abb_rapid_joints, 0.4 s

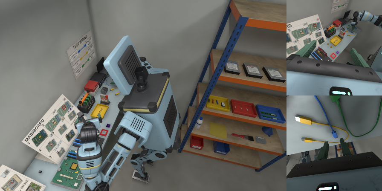R joints 99 53 -86 77 93 -104 -159, 476 -404 66, -41 -1 -91, 7 -100 -2, 36. L joints 42 63 42 140 -64 89 11, 310 291 407, 56 -66 -50, -76 -65 2, 110. Torso joints 441. Base. Camera -142 709 1174, 21 -67 -72, -94 -35 5
T_ROB_R: MoveAbsJ [99.0,52.7,-85.9,76.9,92.7,-103.9,-159.5], vmax, fine, tool0;
T_ROB_R: g_MoveTo 36.4;
T_ROB_L: MoveAbsJ [42.5,63.3,42.2,140.5,-63.6,88.8,10.9], vmax, fine, tool0;
T_ROB_L: g_MoveTo 110.0;
Set_torso [440.9];
Set_base [0.0,0.0,0.0];

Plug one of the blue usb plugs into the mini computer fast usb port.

T_ROB_R: MoveAbsJ [98.9,51.8,-86.2,74.9,93.0,-105.7,-161.0], vmax, fine, tool0;
T_ROB_L: MoveAbsJ [42.4,63.2,42.2,140.5,-63.7,88.8,10.9], vmax, fine, tool0;
